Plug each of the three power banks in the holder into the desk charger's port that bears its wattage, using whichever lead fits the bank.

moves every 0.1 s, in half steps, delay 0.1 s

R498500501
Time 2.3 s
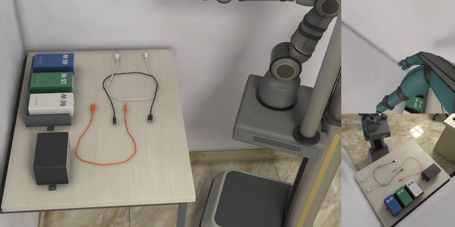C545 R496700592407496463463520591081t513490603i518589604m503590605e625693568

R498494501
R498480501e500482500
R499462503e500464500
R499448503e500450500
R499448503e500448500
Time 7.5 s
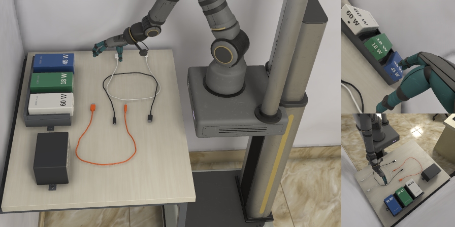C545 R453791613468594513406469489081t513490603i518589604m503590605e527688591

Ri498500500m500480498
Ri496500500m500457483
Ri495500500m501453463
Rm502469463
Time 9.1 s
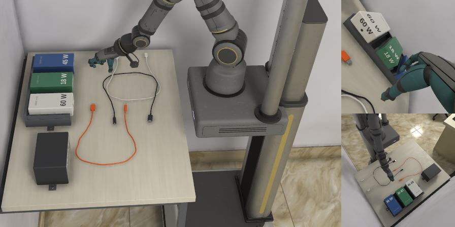C545 R448795597480596520402481490031t514508605i513566592m505537563e523688580

R469538394513508479500t500506492i500498500
R470538402513508481500t501511495
R476530419510504486500t500506499i500499500
R481520440506502491500t500503500i501493498m500500498
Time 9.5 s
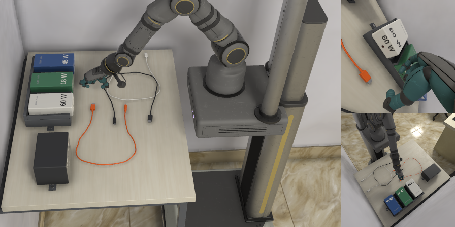C545 R443802579494596528400496494025t514512592i514561592m505537563e517694560

R490512467t500502499i500499500m500500499
Rt500503498
Rt500503499i499503501m500500501
hold
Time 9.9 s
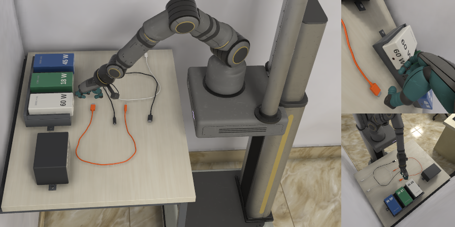C545 R440805571498595531400500495019t514516591i514559591m505537562e516699548

Ri500501500
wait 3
R501500504
hold
hold
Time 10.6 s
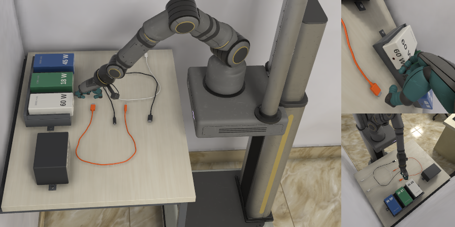C545 R440805571498595531400500495018t513518591i514561591m505537562e516699549

hold
R501510504
R501524506500502500500
R502546512
R502560514502502500500
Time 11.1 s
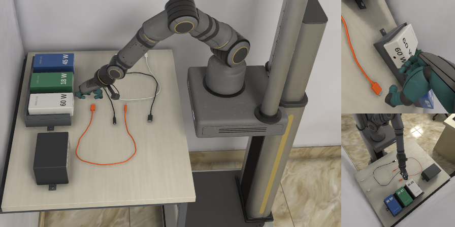C545 R441806571498595531400500495018t513518591i514561591m505537562e515700549

R503566518
R501562518
R500546514
R500530510
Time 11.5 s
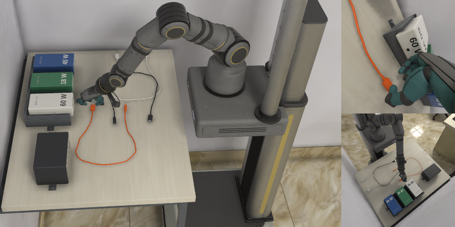C545 R441817574499595532400500496018t513518591i514561591m505537562e509706551

R501514504
hold
hold
hold
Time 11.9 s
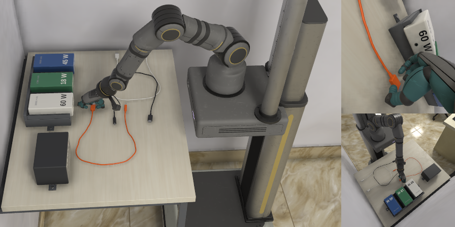C545 R441821575499595532400500496018t513518591i514561591m505537562e506709552

hold
R498502502
R498506502
R500508502
R500510500
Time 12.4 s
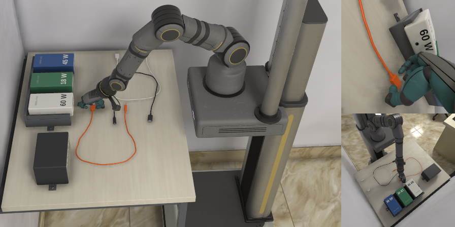C545 R441822575499595532400500496018t513518591i514561591m505537562e506709552

R500508500
R500510500
R500500500
hold
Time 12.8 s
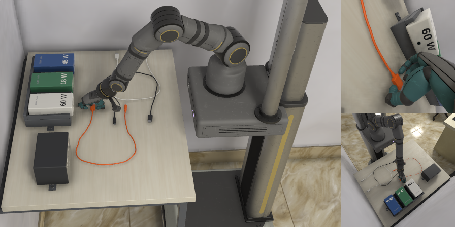C545 R441823575498595531400499496018t513518590i514560591m505537562e505710552

hold
Ri500501501
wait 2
Rt501503500i500497501
R500502500t501505500i500495500
hold
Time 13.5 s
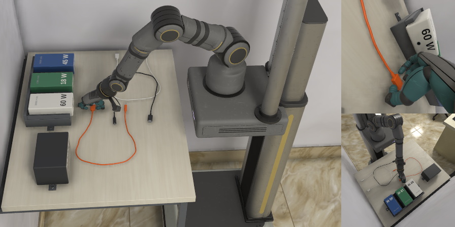C545 R441823575498595531400500496016t514519591i514560592m505537562e506710552

Ri501495500
Rt500502500i500495500
hold
Rt500502500i500496501
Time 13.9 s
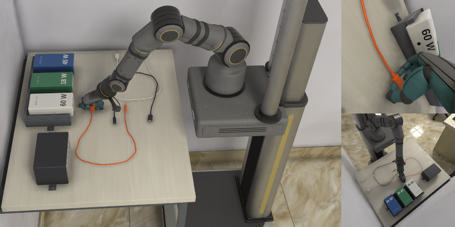C545 R441823575498595531400500496009t514524591i515554591m505537562e506710552

Rt500503500i500496501
Ri500495501
Rt500500499i500499499
R502504502500502498500t501503497i501496497m500500498
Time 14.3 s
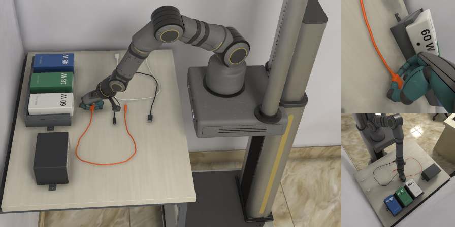C545 R441823575498595531400500496007t514525591i515551592m505537562e506710552

Rt501507496i501493496m500500497
R500496502t501508497
R500486500500498500500t501509497i502492497m500500497
R501472496500496500500t500507497i501493497
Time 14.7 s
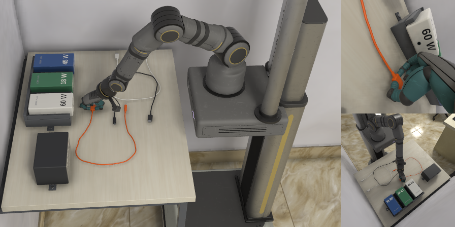C545 R441823575499595531400500497006t515525590i515551591m505537560e506710552

R503460485500490500500t500504498i501495498m500500497
R508450462500478500500t500503499i500496499
R511446437500464500500m500500497
R515448414498450500500
